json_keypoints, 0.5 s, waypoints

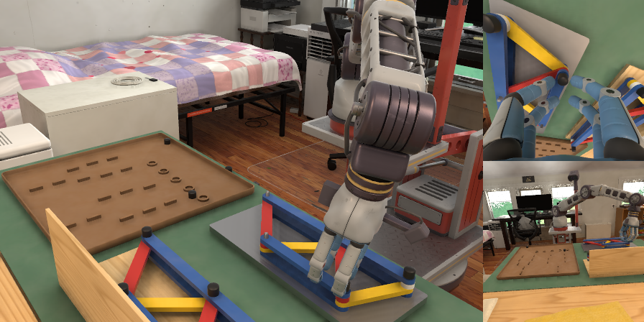R 922 443 70, 8 -19 -98, 93 37 0, 23, tips 18 -20 146, 18 19 147, -18 16 147, -18 -15 147. Base. Camera 1381 802 508, -57 -71 -42, -78 62 1
{"arm": {"points": [912.3, 465.5, 187.9, 902.0, 434.9, 70.4, 941.6, 450.7, 70.5], "thumb": [18.5, -20.0, 146.1], "index": [18.4, 18.7, 146.7], "middle": [-18.4, 15.8, 146.6], "ring": [-18.4, -14.9, 146.5]}, "base": [0.0, 0.0, 0.000]}

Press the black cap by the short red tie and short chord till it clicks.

{"arm": {"points": [921.2, 444.5, 200.7, 902.4, 434.1, 80.9, 940.3, 449.2, 80.5], "thumb": [18.5, -18.8, 147.0], "index": [18.4, 18.4, 146.7], "middle": [-18.4, 18.2, 147.1], "ring": [-18.4, -18.0, 146.7]}}
